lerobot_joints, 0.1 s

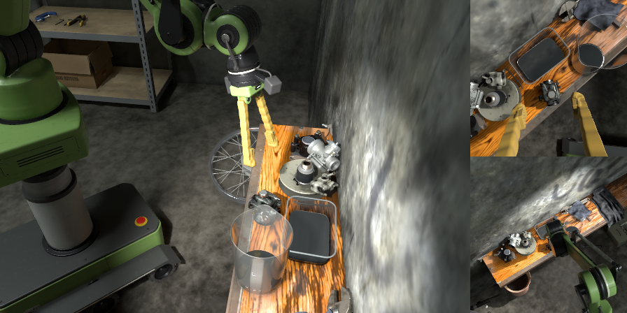R joints 58 24 137 -4 75 18, 397 -586 205, 7 -25 -97, -96 -27 0, 70. Torso joints 133. Camera -10 -1048 691, 46 62 -63, 81 -59 0
{"j1.pos": 57.6, "j2.pos": 24.2, "j3.pos": 137.3, "j4.pos": -3.5, "j5.pos": 74.9, "j6.pos": 17.6, "grip.pos": 73, "t1.pos": 133.0}

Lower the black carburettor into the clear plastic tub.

{"j1.pos": 57.5, "j2.pos": 23.7, "j3.pos": 136.6, "j4.pos": -3.5, "j5.pos": 75.0, "j6.pos": 17.7, "grip.pos": 73, "t1.pos": 106.5}
